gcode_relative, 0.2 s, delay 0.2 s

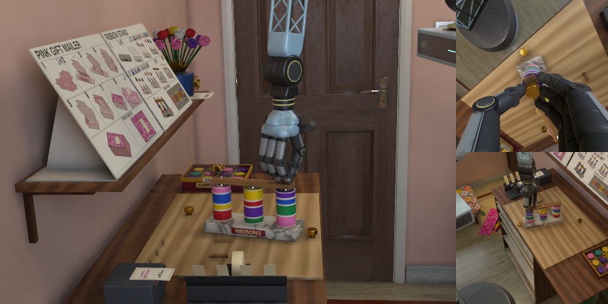R 588 61 191, 0 0 -100, 78 63 0, 24, tips 0 -24 176, 30 17 177, 0 24 178, -30 18 177. Camera 799 1703 680, -3 -97 -25, -100 5 -4

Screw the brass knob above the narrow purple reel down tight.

G91 G1 X-0.3 Y0.6 Z0.0 A0.1 B-0.2 C-23.5 S9.1
